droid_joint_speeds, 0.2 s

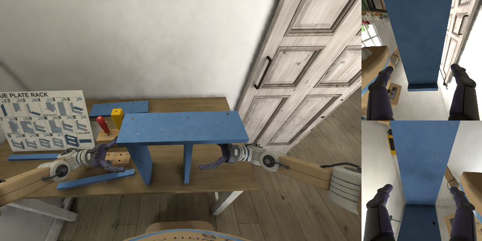R joints 37 33 -78 63 1 72 -45, 370 -85 208, 0 97 26, -100 0 0, 126, tips 0 -72 146, 0 71 147. L joints 36 39 -78 53 15 88 -31, 371 186 207, 0 -97 25, 100 0 0, 126, tips 0 72 146, 0 -71 147. Torso joints 607. Base. Camera 95 -2 674, 66 -2 -75, -4 -100 0

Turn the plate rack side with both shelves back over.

[0.03, -0.07, -0.01, 0.23, -0.01, -0.31, 0.00, 0.00, 0.000, 0.000, 0.000, 0.000, 0.000, 0.000, 0.03, 0.02, -0.08, 0.36, 0.05, -0.33, 0.02, 0.00, 0.000, 0.000, 0.000, 0.000, 0.000, 0.000, 0.000, 0.000, 0.000, 0.00]
